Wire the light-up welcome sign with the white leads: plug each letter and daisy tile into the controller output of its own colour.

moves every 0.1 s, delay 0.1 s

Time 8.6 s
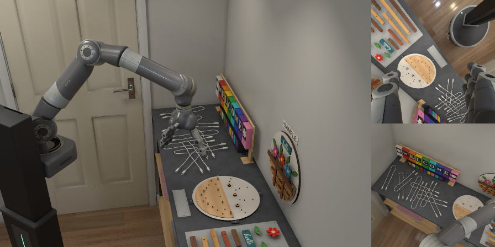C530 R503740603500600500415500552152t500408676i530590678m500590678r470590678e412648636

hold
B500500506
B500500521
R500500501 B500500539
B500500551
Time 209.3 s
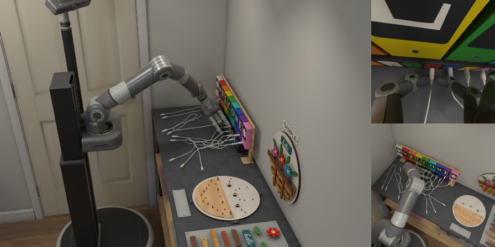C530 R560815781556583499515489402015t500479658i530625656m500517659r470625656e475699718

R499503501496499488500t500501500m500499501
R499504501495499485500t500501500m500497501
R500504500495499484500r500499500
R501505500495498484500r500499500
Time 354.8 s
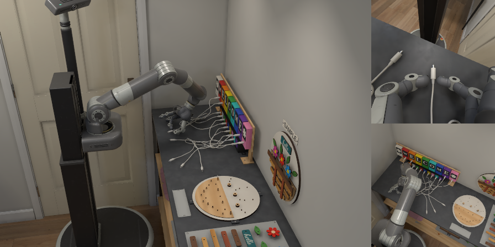C530 R484825776444579477451490587014t500480657i530625657m500517660r470625657e479709727

Rt500503500m500495500
Rt500503501m500495500
Rt500503500m500495500
Rt500503501m500495500
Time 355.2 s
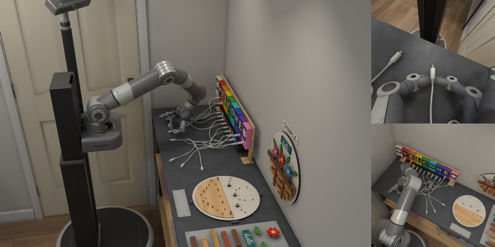C530 R484825776444579477451490587005t500484657i530625657m500512660r470625657e479709727

Rt500500499m500498499r500499501
Rt500507495i500495504m500486491r500495504
Rt500514491i500493506m500476483r500493506
Rt500518488i500493506m500472478r500493506
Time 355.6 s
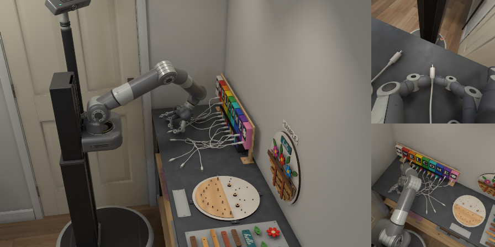C530 R484825776444579477451490587004t500483657i530622659m500511660r470623658e479709727

R500497499i500492506r500492506
R500493499500500500500t500520487i500492506m500471478r500492506
R500489499i500492506m500471479r500492506
R500488500i500492505r500492505
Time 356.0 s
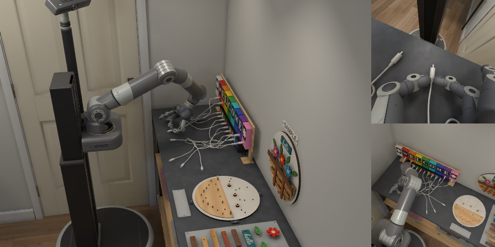C530 R484823776444580478451489587004t500483659i530613666m500510660r470616664e478708727

R500489500t500517489i500492505m500476484r500492505
R500489500t500514491i500492505m500481488r500492505
R500492500t500511493i500492505m500486492r500492505
Ri500492504r500492505
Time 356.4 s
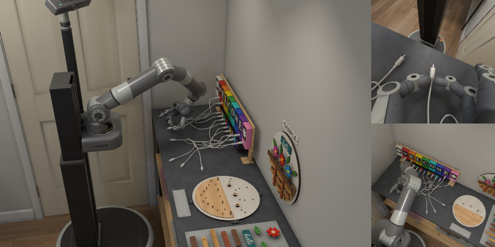C530 R484818776444580478451490587004t500483659i530604672m500510660r470606670e477705726

Ri500496502r500491504
R500500500i500498501r500492504
R500499500i500498501r500494503
R501493504500509500500e501499491
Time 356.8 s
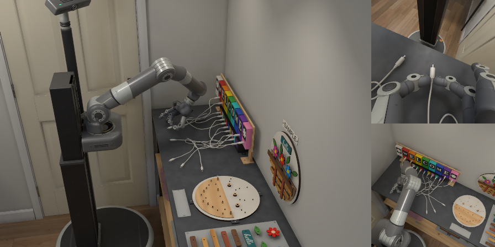C530 R484817776444579478451490587004t500484659i530598676m500511660r470596676e477705726

R503485509500521500500
R504481511501527500500t500512492m500484490
R504480512501529499500t500514491m500481488
R503480512500530499500t500516489m500478485
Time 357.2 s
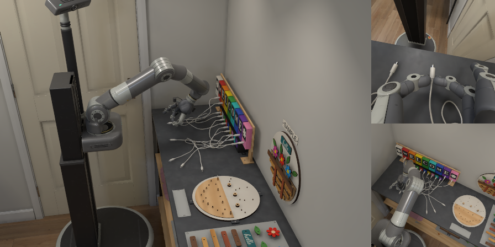C530 R486810781440580500486490598004t500484659i530596676m500511661r470594677e475700718

R503479512500529500500t500518488m500475483
R503480512501529500500t500519486m500472480
R504482512501529500500t500520485m500471478
R505485512500529500500
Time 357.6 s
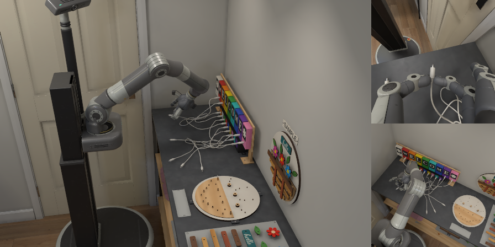C530 R487802786445580522525490596004t500484659i530596676m500511661r470594677e471693711

R506488514500530499500
R508491515500530499500
R508493516501529500500
R509495517501529499500
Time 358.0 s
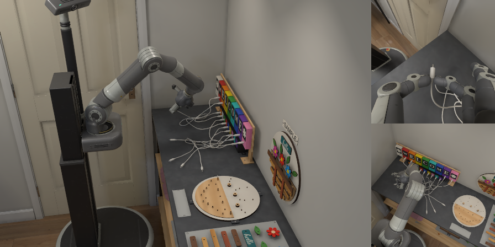C530 R491797793461581544564490576004t500484659i530596676m500511661r470594677e463684707

R509496517500529499500
R508495517500529499500
R508495518500529499500
R508496518500529499500
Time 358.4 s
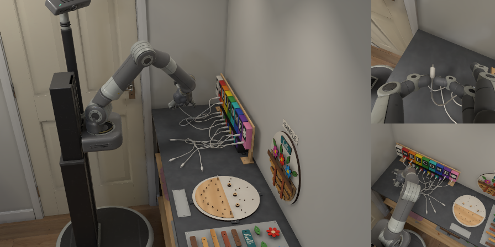C530 R496795802487581557593490536004t500484659i530596676m500511661r470594677e453675709

R508496518500529499500
R508496518499529500500
R508495518499529500500
R507496517499525499500
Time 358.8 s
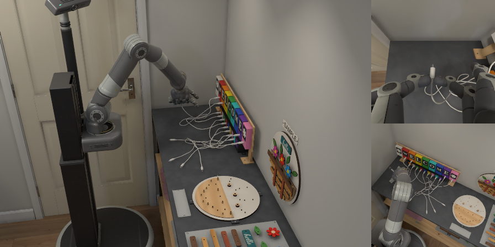C530 R500794809509582557600491497004t500484659i530596676m500511661r470594677e446670715

R505497514499520499500e484493522
R505497511500517499500
R506497510500516499500
R504498511499514499500
